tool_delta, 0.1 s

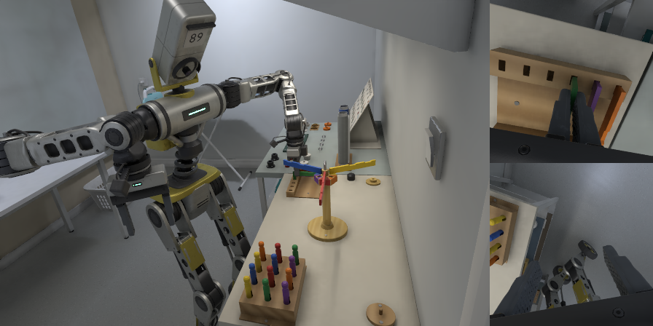R -251 358 557, 0 100 -1, -97 0 -25, 74. L 137 569 1144, 0 100 0, 32 0 95, 5. Base. Camera 628, -5 40 91, 99 13 0

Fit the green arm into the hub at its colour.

L500499495500500500495 B500500500
